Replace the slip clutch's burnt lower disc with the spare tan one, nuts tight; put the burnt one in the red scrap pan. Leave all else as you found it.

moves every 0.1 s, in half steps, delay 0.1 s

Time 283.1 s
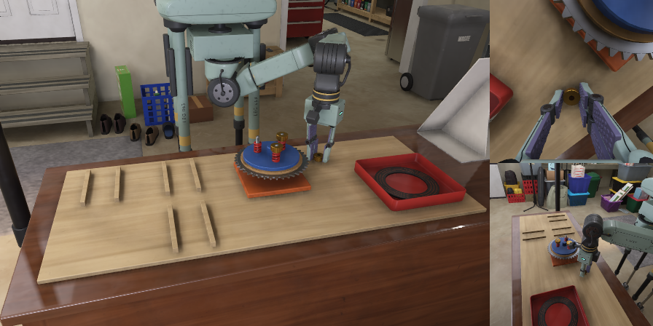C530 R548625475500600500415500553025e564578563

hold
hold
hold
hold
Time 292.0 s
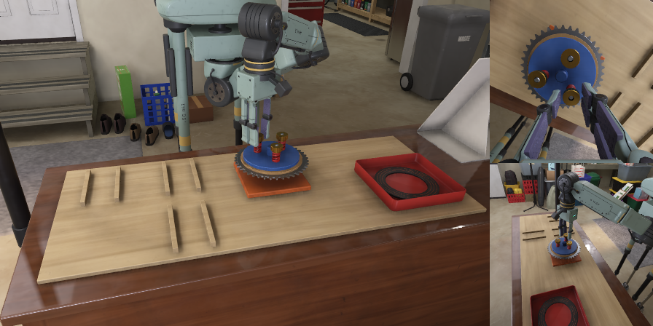C530 R507601455500600500434500425034e545570531

hold
R500500500500496500500
hold
hold
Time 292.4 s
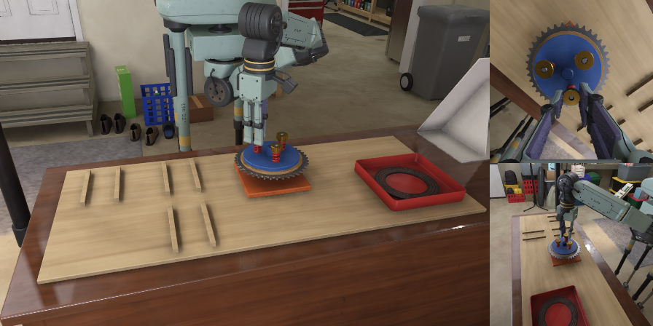C530 R508601455500600500452500413025e545568532

hold
hold
hold
hold
R500500500500548500500
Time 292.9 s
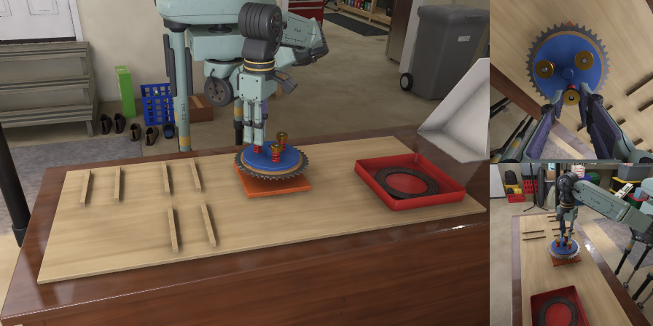C530 R508601455500600500451500413025e545568532

R500500500500596500500
R500500500500614500500
R500500500500616500500
R500500500500618500500
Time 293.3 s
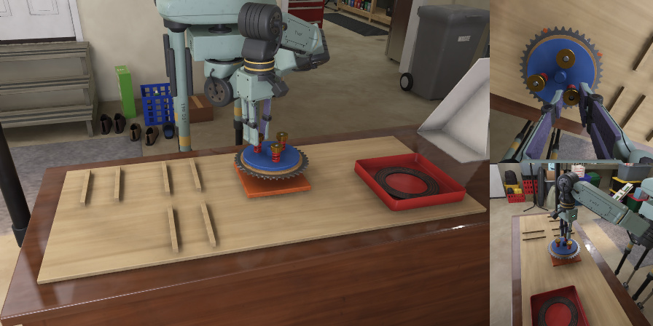C530 R508601455500600500409500460025e547574529

R498500499500620500500
R498500499500618500500e502516488
R498500499500618500500e500508494
R498500499500618500500e501502498
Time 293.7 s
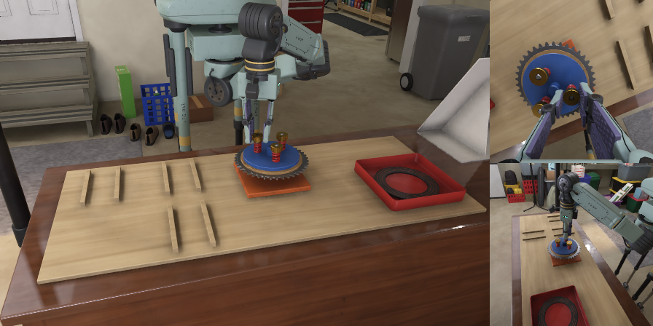C530 R508601455500600500406500534025e547578527

R498500499500618500500e500500500
R498500499500620500500e501504498
R497500501500622500500e499498502
R497500501500620500500
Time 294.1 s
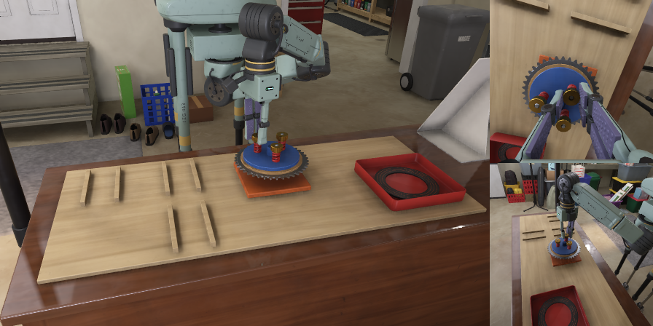C530 R508601455500600500464500593025e547579526

R497500501500618500500e499496502
R497500501500618500500
R497500501500620500500e499496502
R497500501500618500500e499496502
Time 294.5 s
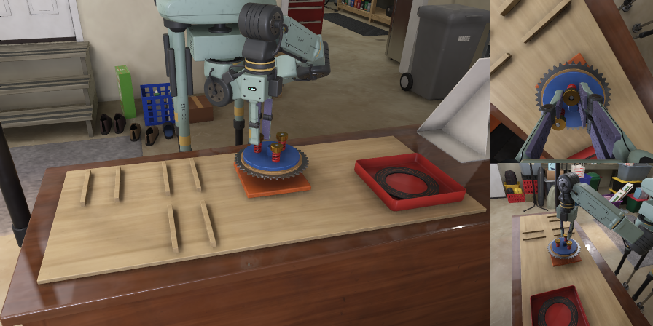C530 R508601455500600500549500587025e548579526

R497500501500618500500e500500500
R499500502500618500500e500498500
R499500502500612500510
R499500502500572500509
